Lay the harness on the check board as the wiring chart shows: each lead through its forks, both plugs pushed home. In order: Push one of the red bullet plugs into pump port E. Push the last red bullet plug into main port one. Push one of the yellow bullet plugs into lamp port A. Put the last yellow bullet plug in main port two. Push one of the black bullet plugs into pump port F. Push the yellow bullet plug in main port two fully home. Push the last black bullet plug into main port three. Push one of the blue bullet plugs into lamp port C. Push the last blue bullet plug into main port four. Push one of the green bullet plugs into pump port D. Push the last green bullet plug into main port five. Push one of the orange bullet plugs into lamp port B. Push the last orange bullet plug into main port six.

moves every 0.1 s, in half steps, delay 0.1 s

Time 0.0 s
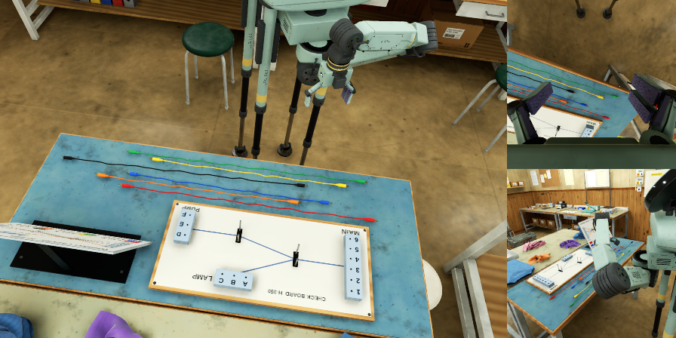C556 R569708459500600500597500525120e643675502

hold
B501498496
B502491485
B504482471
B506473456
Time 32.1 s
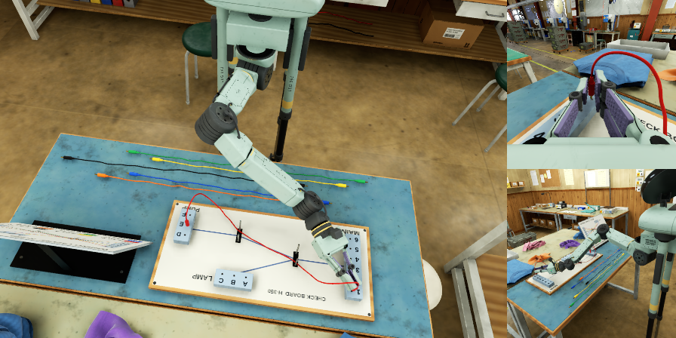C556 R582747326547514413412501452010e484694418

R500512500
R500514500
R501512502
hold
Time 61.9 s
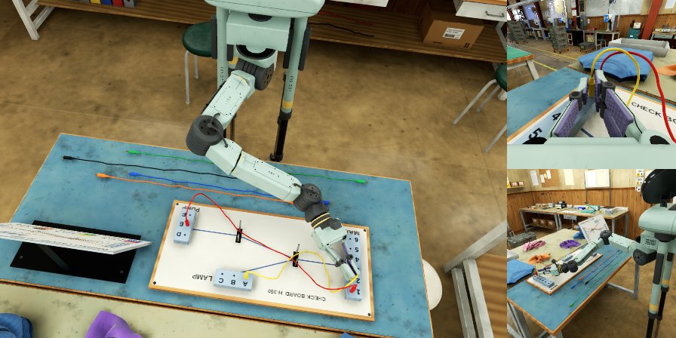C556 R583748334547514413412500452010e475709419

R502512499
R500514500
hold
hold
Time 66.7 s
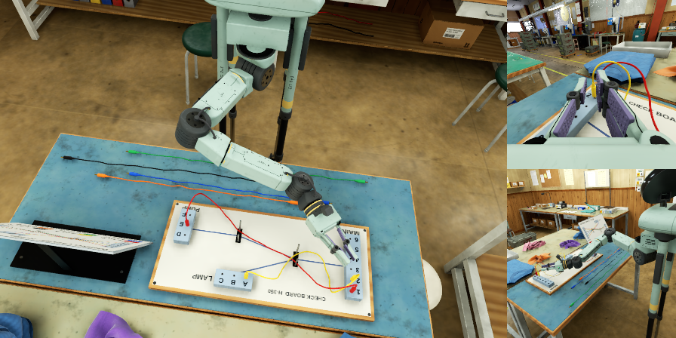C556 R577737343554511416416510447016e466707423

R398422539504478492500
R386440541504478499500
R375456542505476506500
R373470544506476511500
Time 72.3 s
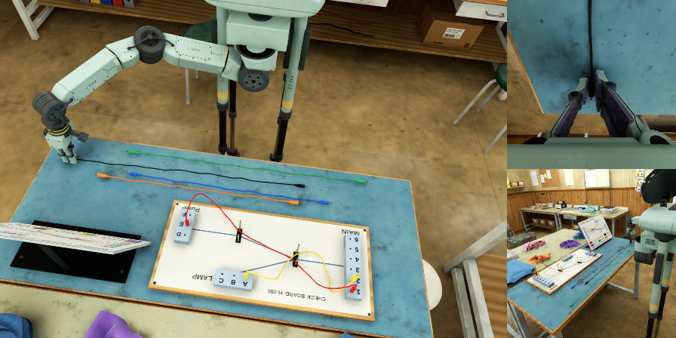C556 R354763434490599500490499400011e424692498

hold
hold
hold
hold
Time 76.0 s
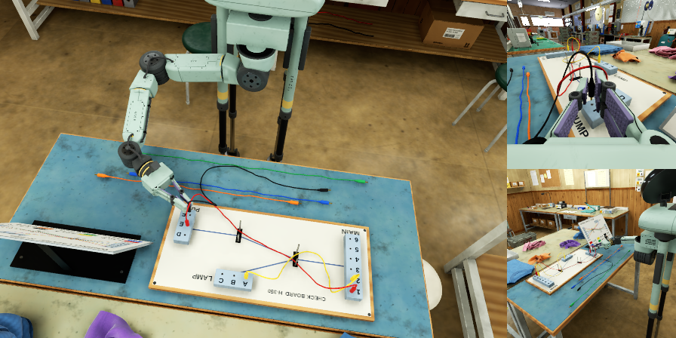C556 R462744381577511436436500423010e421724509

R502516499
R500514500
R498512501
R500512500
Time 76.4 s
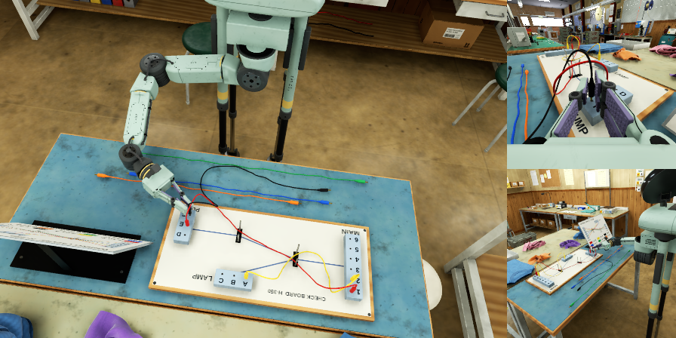C556 R462747381577510437436500423010e422726509

R500514500
R500518500
R501522502
R501524502
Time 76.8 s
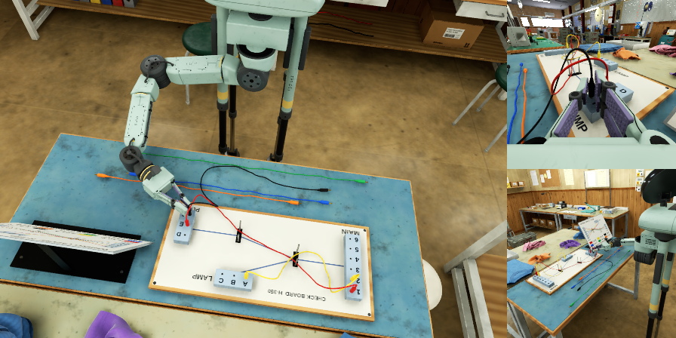C556 R461749380576509436436500423010e422729508

R501526502
R500526500
hold
hold
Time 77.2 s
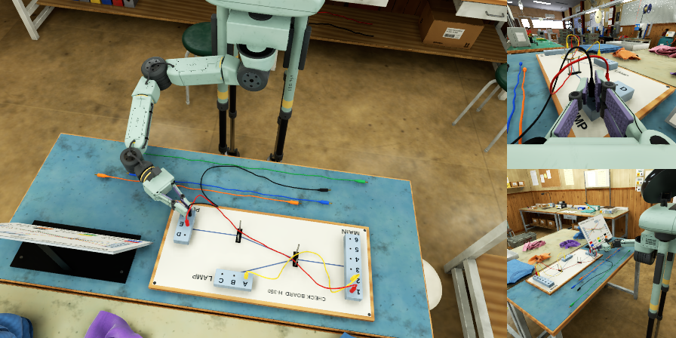C556 R461750381576508436436499423010e422730508

R501510502
R501498502
R501496502
hold
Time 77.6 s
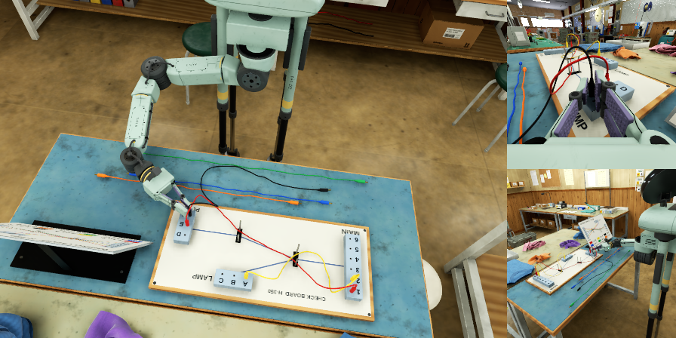C556 R462750380576510436436500423010e422730508

hold
hold
R500500500500500500500
hold
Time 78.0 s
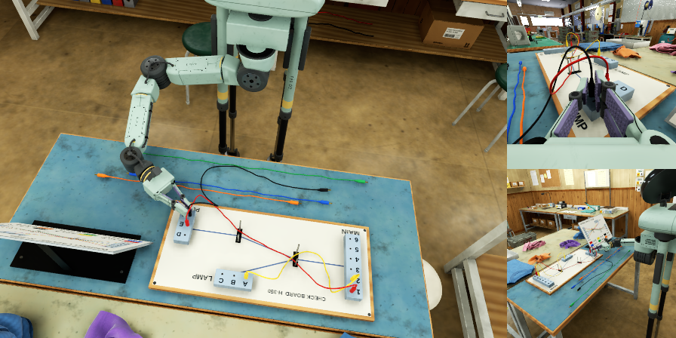C556 R462750380576510436436500423010e422729508

hold
hold
R500500500500500500510
R500500500500500500506
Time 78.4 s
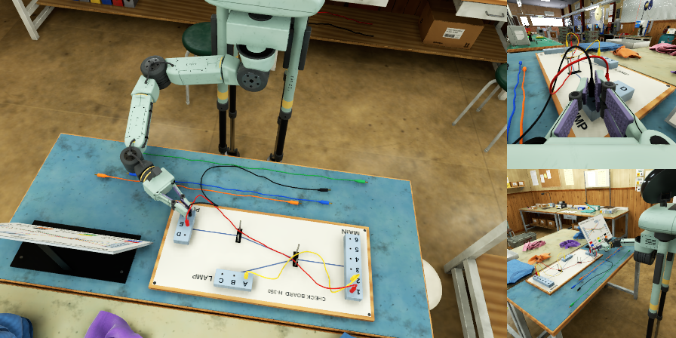C556 R462750380576510436436500423012e422729508

hold
hold
R494494505500500500506
R480482519504500502500
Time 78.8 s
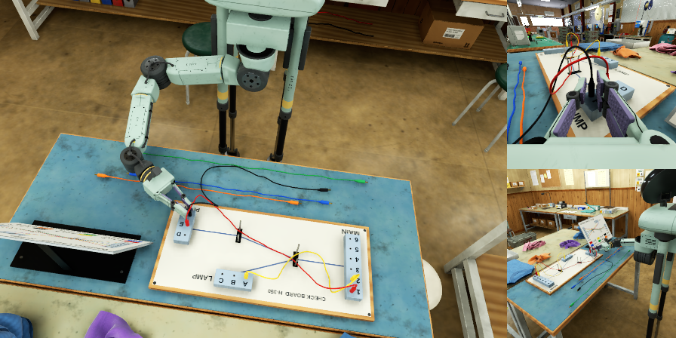C556 R461750381576510436436500423017e422729509

R466460531507502505500
R458426531508504507500
R466398522509508508500
R489378499510512510500e505386519
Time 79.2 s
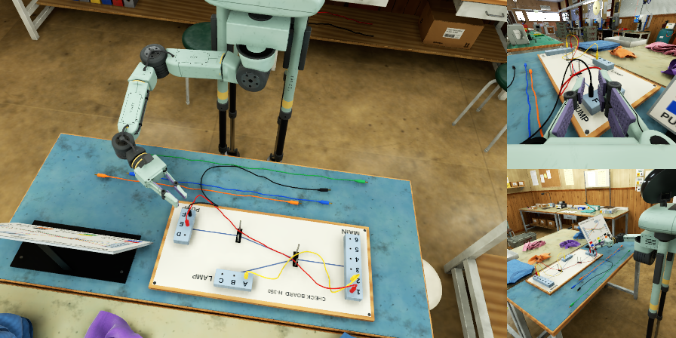C556 R454739386574516435434501425023e422721514

R523384474509512508500e508388494
R563408451508510504500e509404470
R593446440508508501500
R611482441509508498500
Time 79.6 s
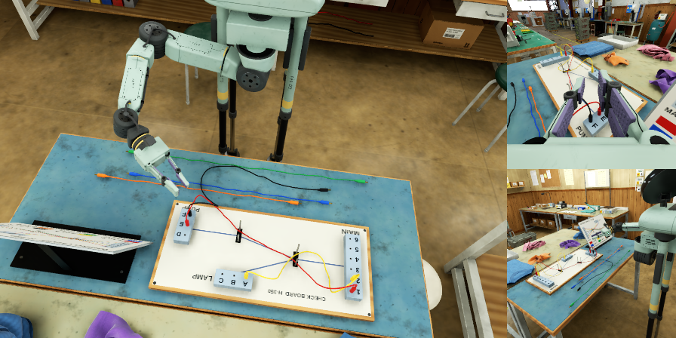C556 R465717378568525431428503431023e423695511

R623504442507506497500
R625514445505506493500
R628516448502506493500
R626514452502506493500
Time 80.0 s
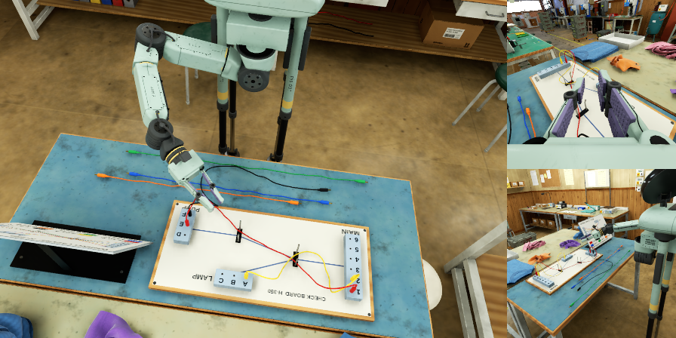C556 R488717367566526429426508434023e424690499

R627512454501508494500
R630512454498508494500
R633514454498508494500
R631516458496510495500
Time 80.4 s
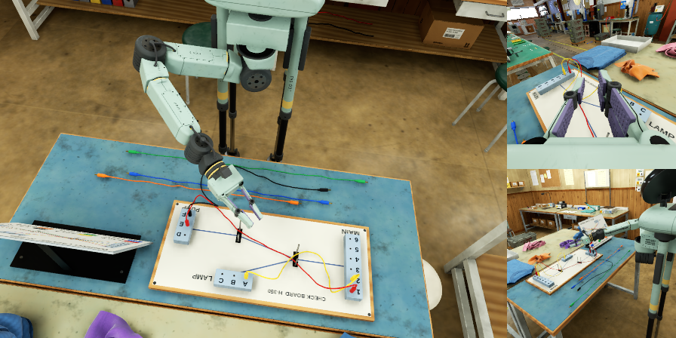C556 R518720356563523426423512438023e429688475

R632514463495512497500e546508385
R634512466493512498500e556508385
R634514469493514501500e574506381
R634518471490514503500
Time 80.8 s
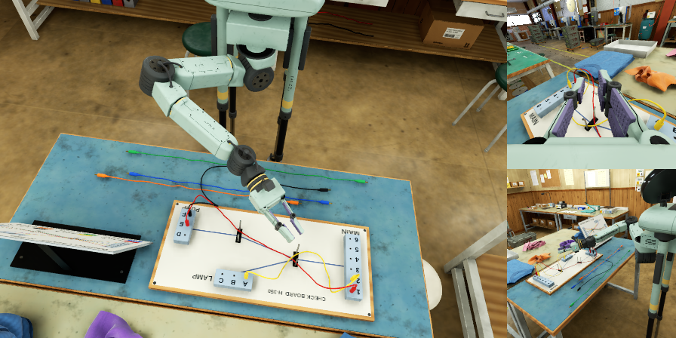C556 R545722349557518420418510444023e441689451

R634528474488514504500
R628538476488512504500
R619552478488512504500
R590566478488508504500
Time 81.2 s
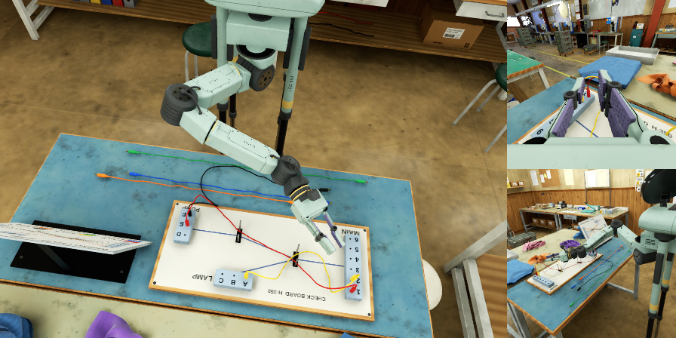C556 R569728344550513415414504450023e456693433

R562572478493504503500
R533568481
R513554484498502501500
R502536490
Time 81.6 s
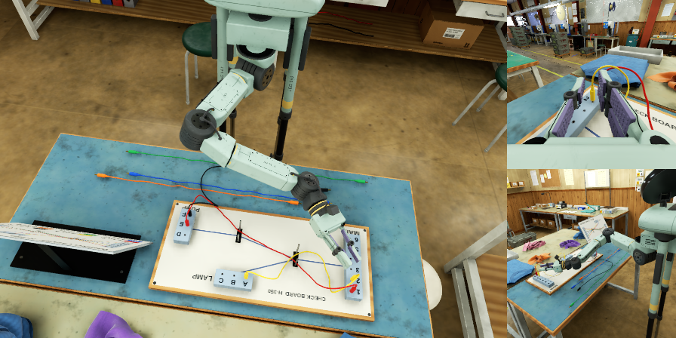C556 R581742339547510412412500453023e470708421

R499520496
R499510498
hold
hold
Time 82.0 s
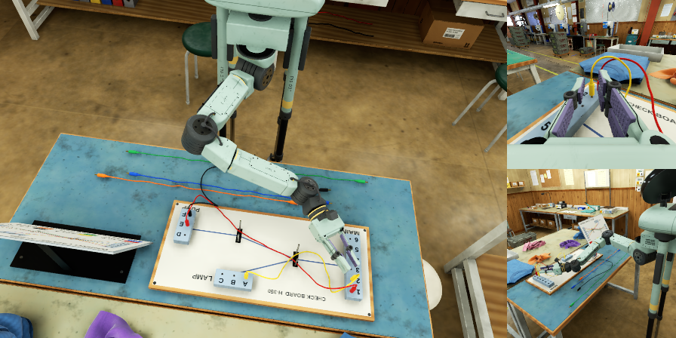C556 R581744339547510412412500453023e471711421

hold
R506512488
R512522477
R514520473
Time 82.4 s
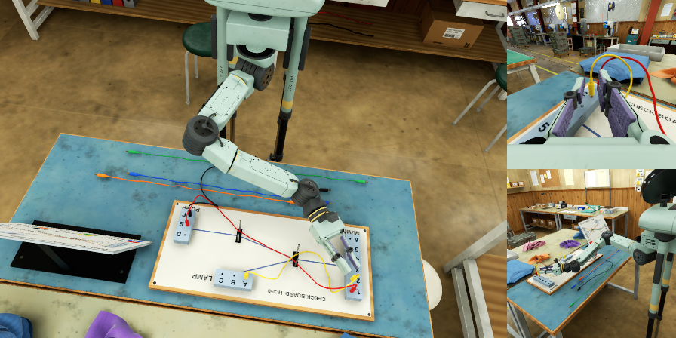C556 R582747336547510412412500453023e472713420

R512510477
hold
R502502496
hold
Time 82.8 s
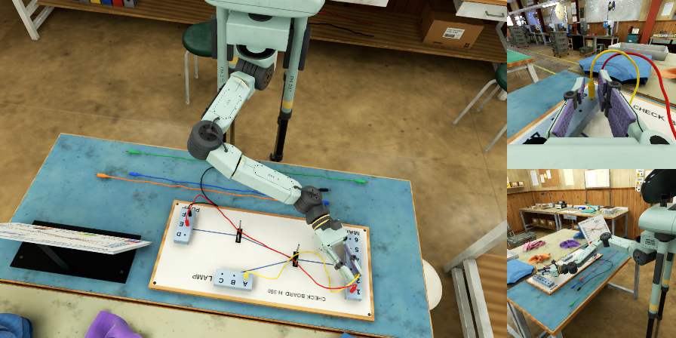C556 R583748333547510412412500453023e475714419

R500500500500500500477
hold
hold
hold
hold
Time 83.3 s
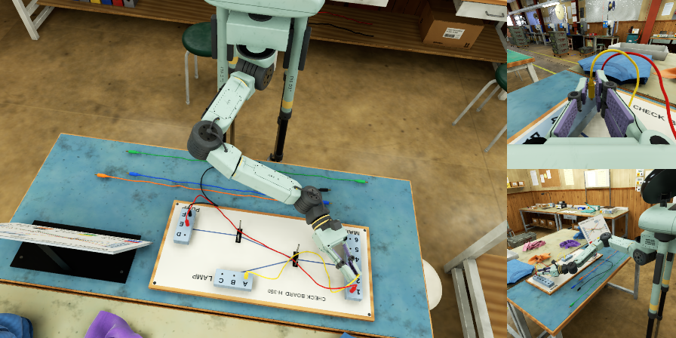C556 R583748333547510412412500453011e475714419

hold
hold
hold
hold
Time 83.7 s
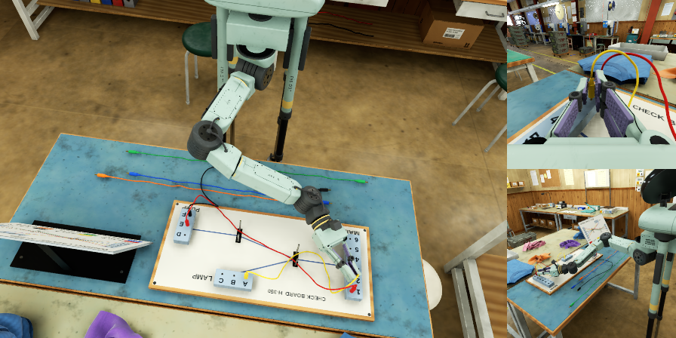C556 R583748333547510412412500453010e475714419

hold
R501506502
R501512502
R500518500
